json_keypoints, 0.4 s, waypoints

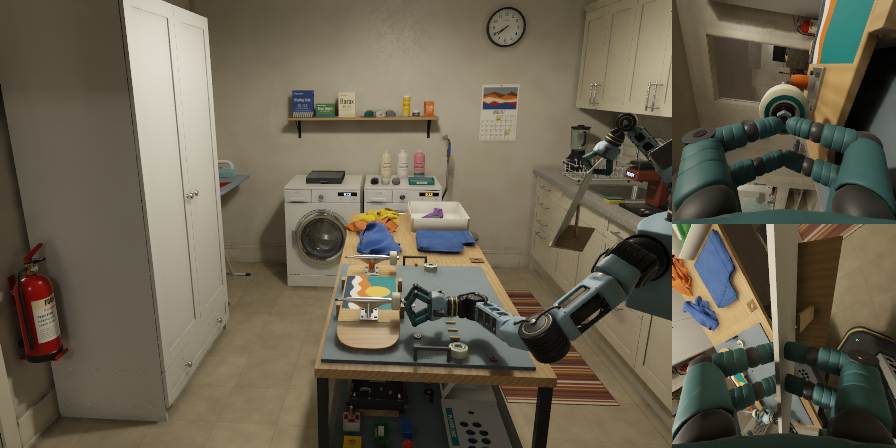R 483 -417 411, 42 13 -90, -86 -27 -44, 0, tips 19 -7 107, 19 5 107, -19 6 107, -19 -7 108. L 589 479 105, 70 71 0, 8 -9 -99, 3, tips 19 10 109, 19 -10 109, -19 -5 107, -19 5 107. Base. Camera -370 1493 738, 75 -60 -26, -63 -78 -1
{"right": {"points": [432.7, -432.8, 518.8, 491.2, -414.7, 415.1, 474.1, -420.0, 406.4], "thumb": [18.6, -7.4, 107.1], "index": [18.6, 5.5, 107.4], "middle": [-18.6, 5.7, 107.3], "ring": [-18.6, -6.9, 107.9]}, "left": {"points": [504.0, 393.7, 104.6, 589.5, 477.9, 93.2, 587.6, 479.8, 115.9], "thumb": [18.6, 9.5, 109.0], "index": [18.6, -9.6, 109.0], "middle": [-18.6, -5.5, 107.5], "ring": [-18.6, 5.3, 107.4]}, "base": [0.0, 0.0, 0.000]}

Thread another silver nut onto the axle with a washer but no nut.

{"right": {"points": [432.8, -433.3, 519.3, 491.5, -415.1, 415.7, 474.3, -420.4, 407.0], "thumb": [18.6, 1.7, 99.1], "index": [18.6, -7.5, 96.6], "middle": [-18.6, -8.3, 95.4], "ring": [-18.6, 9.1, 90.3]}, "left": {"points": [511.2, 388.8, 122.7, 589.8, 479.8, 115.8, 601.4, 468.4, 127.6], "thumb": [18.6, 2.4, 103.3], "index": [18.6, 1.8, 100.6], "middle": [-18.6, 2.3, 101.5], "ring": [-18.6, -2.4, 101.5]}}
